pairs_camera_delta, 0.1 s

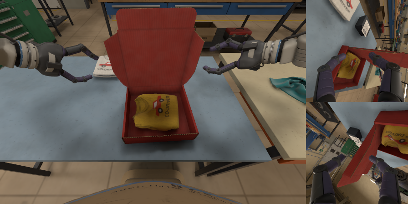R 214 -163 434, -67 -17 72, -36 93 -12, 62, tips 0 -40 146, 0 39 146. L -221 -123 415, 49 -8 87, 48 -80 -35, 58, tips 0 38 146, 0 -36 147. Base. Head 0 52. Camera 484, 0 -61 -79

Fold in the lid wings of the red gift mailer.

R: position x=+0 y=-1 z=+0 rotation rx=+1.9 ry=-0.5 rz=-4.7 grip=-1 thumb thumb_x=+0 thumb_y=+1 thumb_z=+0 index index_x=+0 index_y=+0 index_z=+0 | L: position x=+0 y=-4 z=+3 rotation rx=-4.6 ry=+2.9 rz=-6.0 grip=-2 thumb thumb_x=+0 thumb_y=-1 thumb_z=+0 index index_x=+0 index_y=-2 index_z=+0
